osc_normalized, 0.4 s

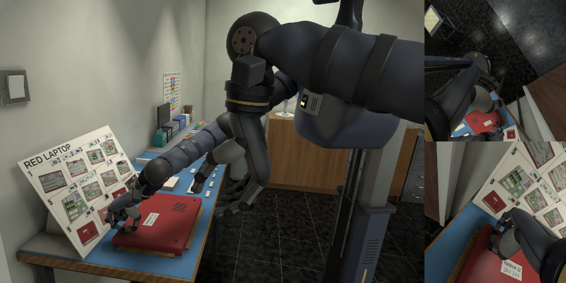R 659 43 35, 0 0 -100, 97 -25 0, 6, tips 18 32 107, 18 60 108, 6 45 63, -10 42 56, -22 42 51. L 444 381 331, 62 -16 -77, 74 -21 64, 31, tips 15 -24 124, 21 -70 125, 4 -69 125, -12 -69 122, -28 -72 110. Base. Camera 484 724 522, -11 -95 -29, -99 10 4

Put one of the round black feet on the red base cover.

[-0.008, -0.003, -0.065, 0.000, 0.000, 0.000, 1.00, 0.000, 0.000, 0.000, 0.000, 0.000, 0.000, 0.000, 0.000, 0.000, 0.000, 0.000, 0.000, 0.000, 0.000, 0.000, 0.000, 0.000, 0.000, 0.000, 0.000, 0.000, 0.36, 0.000, 0.000, 0.000, 0.000, 0.000, 0.000, 0.000, 0.000, 0.000, 0.000, 0.000, 0.000, 0.000, 0.000, 0.000, 0.000, 0.000, 0.000]
